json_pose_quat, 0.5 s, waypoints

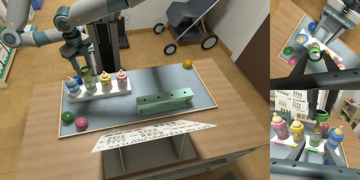R 457 -70 107, 84 14 -53, 17 -99 0, 73. L 518 -61 203, 0 0 -100, -76 64 1, 57. Base. Camera 1077 115 764, -59 8 -80, 12 99 1
{"right": {"position": [0.457, -0.070, 0.107], "rotation": [0.041, -0.871, -0.072, -0.484], "gripper": 0.073}, "left": {"position": [0.518, -0.061, 0.203], "rotation": [0.001, 0.422, -0.907, -0.003], "gripper": 0.057}, "base": [0.000, 0.000, 0.000]}

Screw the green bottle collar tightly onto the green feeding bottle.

{"right": {"position": [0.459, -0.069, 0.106]}, "left": {"position": [0.516, -0.060, 0.178], "rotation": [-0.002, 0.430, -0.903, 0.001], "gripper": 0.047}}
